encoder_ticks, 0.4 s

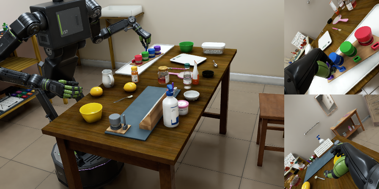R joints -34 52 -2 123 66 0 56, 379 -222 913, 41 88 -26, 91 -42 0, 66, tips 15 6 124, 21 87 125, 4 87 125, -12 87 122, -27 88 110. L joints -36 21 77 99 71 -78 -61, 114 624 835, 5 14 -99, -100 -3 -5, 0, tips 17 -36 124, 16 -54 126, 6 -45 62, -10 -43 56, -22 -42 51. Torso joints 441. Base. Camera 1545 -991 1514, -61 65 -45, 75 65 -9
1660,2640,2027,3447,2800,2049,2680,66,15,6,124,21,87,125,4,87,125,-12,87,122,-27,88,110,1642,2289,2923,3170,2861,1157,1358,0,17,-36,124,16,-54,126,6,-45,62,-10,-43,56,-22,-42,51,441,0,0,2048

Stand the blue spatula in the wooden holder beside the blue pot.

1660,2640,2027,3447,2800,2050,2680,66,15,7,124,21,87,125,4,88,125,-12,88,122,-27,89,110,1639,2290,2926,3172,2862,1154,1362,0,20,-50,119,19,-39,120,6,-45,62,-10,-43,55,-21,-42,51,440,0,0,2048
